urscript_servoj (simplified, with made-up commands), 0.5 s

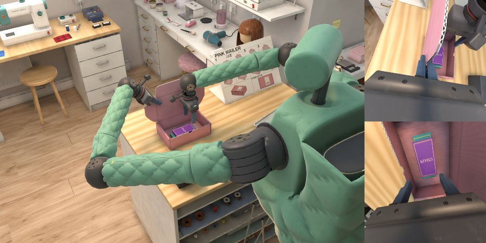R joints 82 21 -96 96 81 -82 -15, 752 75 114, 1 0 -100, 100 2 1, 70. L joints 60 47 -60 91 107 -70 -58, 848 199 195, -1 -71 -71, -100 1 0, 2. Torso joints 750. Base. Camera -520 751 1251, 70 -35 -63, -48 -88 -4
right: servoj([1.4370, 0.3584, -1.6789, 1.6686, 1.4134, -1.4262, -0.2601])
right: rq_move(92)
left: servoj([1.0554, 0.8192, -1.0485, 1.5843, 1.8639, -1.2296, -1.0090])
left: rq_move(249)
set_torso([0.750])
set_base([0.000, 0.000, 0.0000])

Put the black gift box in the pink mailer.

right: servoj([1.4442, 0.5844, -1.7034, 1.8717, 1.3991, -1.4104, -0.3582])
left: servoj([1.0544, 0.8194, -1.0482, 1.5810, 1.8669, -1.2321, -1.0130])
left: rq_move(255)
set_base([0.000, 0.000, 0.0001])
